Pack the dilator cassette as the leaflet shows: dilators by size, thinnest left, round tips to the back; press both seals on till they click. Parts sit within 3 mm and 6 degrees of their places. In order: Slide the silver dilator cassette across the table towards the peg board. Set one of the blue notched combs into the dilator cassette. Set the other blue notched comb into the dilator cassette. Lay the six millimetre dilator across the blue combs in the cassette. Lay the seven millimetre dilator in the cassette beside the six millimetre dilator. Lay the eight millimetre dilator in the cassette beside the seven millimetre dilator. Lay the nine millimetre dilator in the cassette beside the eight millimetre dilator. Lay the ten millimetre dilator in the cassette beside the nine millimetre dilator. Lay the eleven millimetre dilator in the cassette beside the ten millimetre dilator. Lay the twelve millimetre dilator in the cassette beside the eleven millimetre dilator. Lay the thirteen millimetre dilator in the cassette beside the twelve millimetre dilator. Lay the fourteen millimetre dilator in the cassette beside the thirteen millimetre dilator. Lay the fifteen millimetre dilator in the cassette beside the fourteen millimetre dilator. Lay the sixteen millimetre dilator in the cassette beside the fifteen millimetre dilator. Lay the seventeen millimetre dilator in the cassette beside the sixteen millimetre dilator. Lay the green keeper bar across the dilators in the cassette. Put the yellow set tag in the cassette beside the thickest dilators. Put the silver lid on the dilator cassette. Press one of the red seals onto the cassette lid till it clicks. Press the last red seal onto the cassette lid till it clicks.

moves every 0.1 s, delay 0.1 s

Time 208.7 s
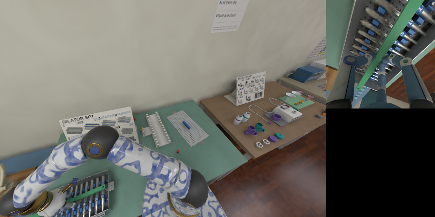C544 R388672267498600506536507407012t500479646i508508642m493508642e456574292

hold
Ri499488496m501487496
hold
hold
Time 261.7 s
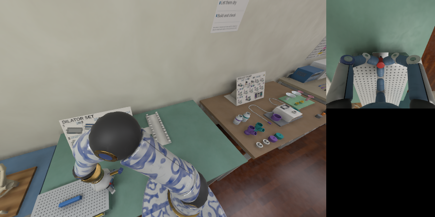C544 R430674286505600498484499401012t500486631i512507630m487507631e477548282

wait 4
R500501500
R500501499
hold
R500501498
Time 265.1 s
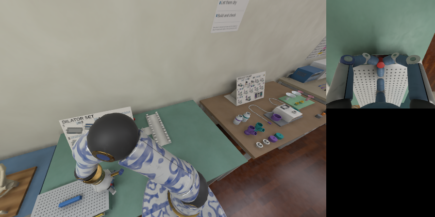C544 R430677285505600498484499401012t500486631i512507631m487507631e476549282

hold
hold
R500502500
R500504500
R500506500500499500500
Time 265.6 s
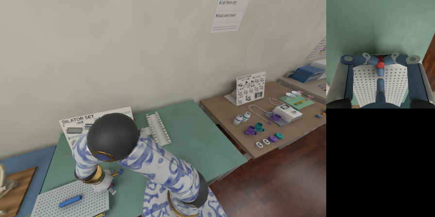C544 R430677285505600498484499401012t500486631i512507631m487507631e476549282

R500507500
R500509500500500500500
R500511500t500514490i481488483m520488483
R500512500
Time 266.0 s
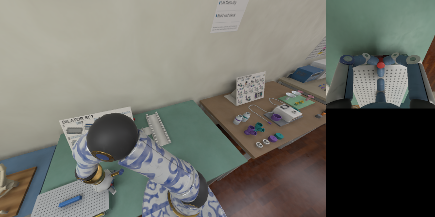C544 R430677285504600498484499401012t500486630i513507631m487507630e475550282

R500513500
hold
R499500500500500500500
hold
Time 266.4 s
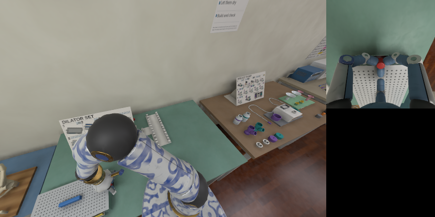C544 R430678285504600498484499401013t500486630i513507630m488507629e474550282

hold
hold
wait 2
R500500500500500499500
R500499500
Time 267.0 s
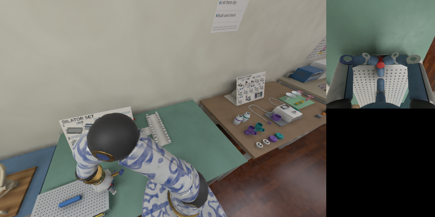C544 R430677285504600498484499401012t500486631i513507630m488507630e475549282

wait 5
Rt500508495i489494492m511494492
Rt500500499i499500500m501500500
Rt500499500i501500500m499500500
Rt500498500i501501500m498501500
Rt500498500i502501500
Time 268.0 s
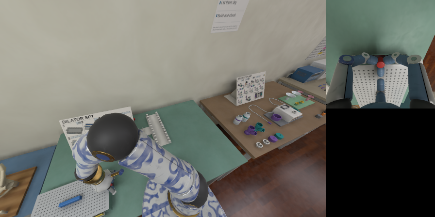C544 R430677285505600498484499401015t500484631i514508631m487507631e476549282

Rt500497500i502501500m498501500
Rt500497500i503502500m498502500
Ri502501500m498501500
Rt500498501m498501501
Ri501501501m498501501
Ri501501501
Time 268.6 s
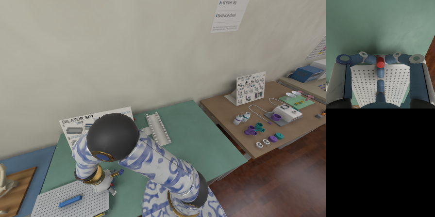C544 R430677285505600498484499401023t500480632i517509632m483509631e476550282

Rm498501501
Rt500499500
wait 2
R501487500
R501475501t500498500i503502500m498502500
R502468504500501500500
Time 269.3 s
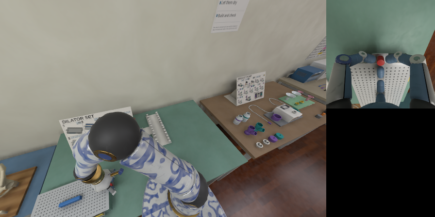C544 R430674285504600498484499401025t500479632i518510632m482510632e477548282

R503468510500503500500
R507476523500507500500
R512484535500511500500
R516488548501516500500
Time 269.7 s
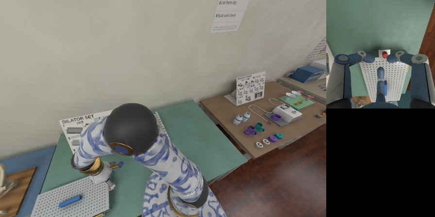C544 R433662292504600498477499403030t500477632i521512632m480512632e486543282

R519490555501518500500
R520490558501519500500
R520490557501518500500
R517491548501516500500
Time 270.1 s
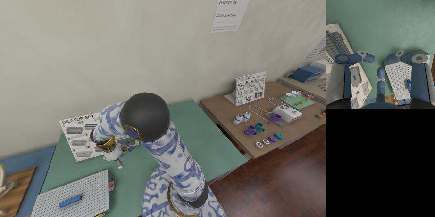C544 R441658315503600498452499412030t500477632i521512632m480512632e492541288

R513493537502512500500
R509495525501508499500
R506497516501505499500
R503497510501503500500
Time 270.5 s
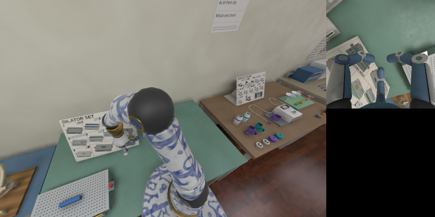C544 R446655329503600498439500421030t500477632i521512632m480512632e495541292

R502498506501502500500
hold
hold
hold
B503503500
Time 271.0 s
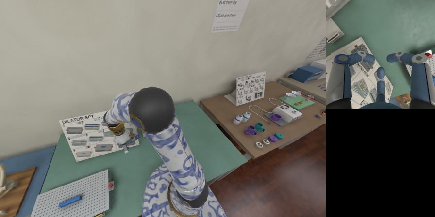C544 R447654331503600499437501422030t500477632i521512632m480512632e495541293

B510512500
B520524500
B529534500
B534539499
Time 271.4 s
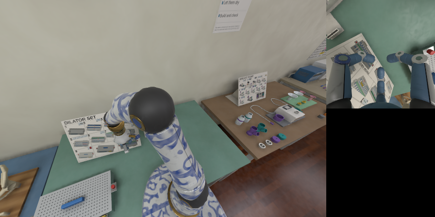C544 R447654332502600500437501422030t500477632i521512632m480512632e494541293

B536541499
B532537500
B526530500
B517519500
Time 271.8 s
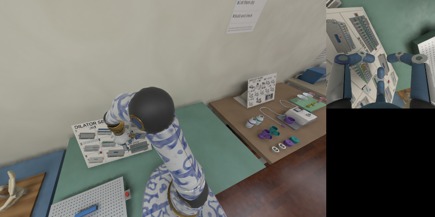C544 R447654331503600499437501422030t500477632i521512632m480512632e495541293

hold
hold
hold
hold
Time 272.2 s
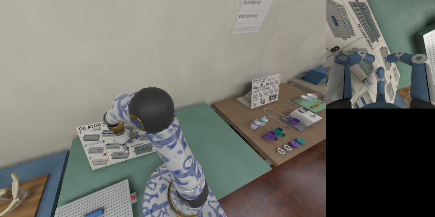C544 R447654331503600499437501422030t500477632i521512632m480512632e495541293

R500485503
R502469507
R504456517500501500500
R506450527500502500500
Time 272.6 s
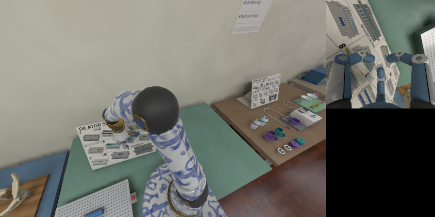C544 R447648333503600500437501422030t500477632i521512632m480512632e498539292

R507449535500503500500
R509450539500504500500
R509455544500504500500
R509460549500505500500
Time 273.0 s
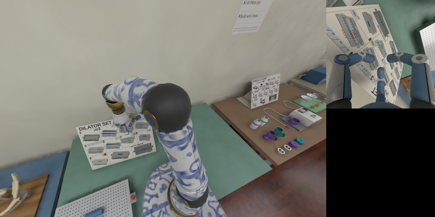C544 R450627346502600500434501425031t500477632i521512632m480512632e503538292

R510472555500507500500
R510485560500508500500
R510503561501509500500
R511520558501510501500
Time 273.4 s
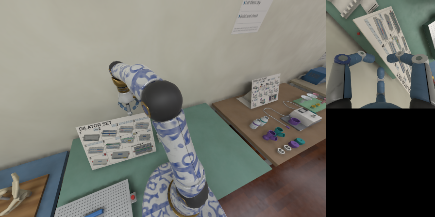C544 R454614368502600499427501432031t500477632i521512632m480512632e499543303

R512535549501510501500
R514547541501509501500e490523529
R515555531501509501500
R515558524501509500500
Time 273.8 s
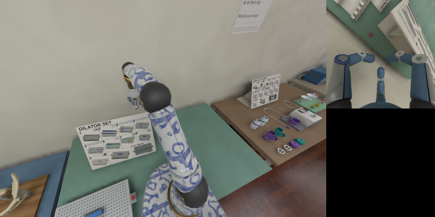C544 R459627389501600499418500442031t500477632i521512632m480512632e494553318

R514560518501510500500
R513562514501511501500
R511563510501510501500
R509562508501510500500
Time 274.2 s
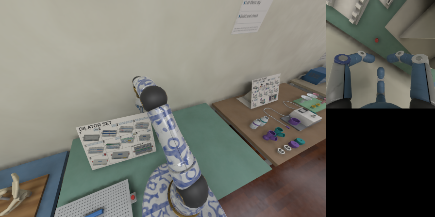C544 R465652398501600499411500454031t500477632i521512632m480512632e492562327

R506555505501508500500
R504544503501505500500e492519510
R502530501
R501520500
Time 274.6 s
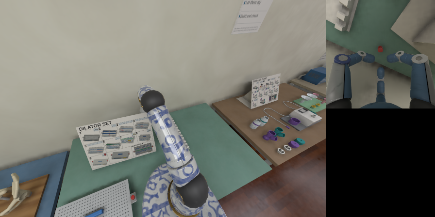C544 R468674400501600499407500464031t500477632i521512632m480512632e490572334

R501512499
R500507499
R499503500
hold
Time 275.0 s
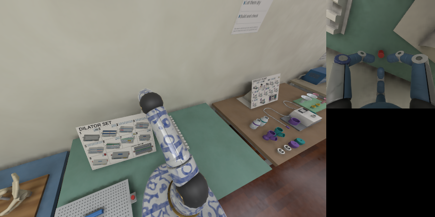C544 R468680400501600499406500465031t500477632i521512632m480512632e489574335

hold
hold
hold
R500509500
R499519501501501501500
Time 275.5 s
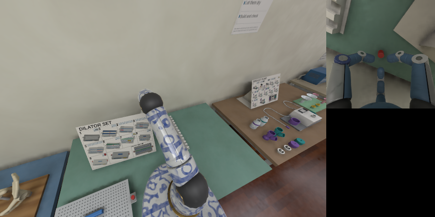C544 R468681400501600500406500465031t500477632i521512632m480512632e488575335

R499521501
R500517500500500500500
R501512499
R501507500
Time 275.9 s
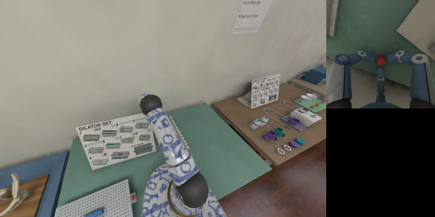C544 R468689401500600500406500465031t500477632i521512632m480512632e488579337

R500503500
hold
hold
Rt500503500i498499500m502498500
Rt500509500i493496500m507496500
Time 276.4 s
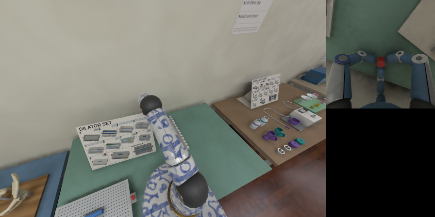C544 R468691401500600500406500465030t500477632i521512632m480512632e488580338

Rt500511500i490494500m510494500
Rt500504500i495497500m504497500
Rt500503497i494497496m506496496
Rt500509493i487493489m513492489
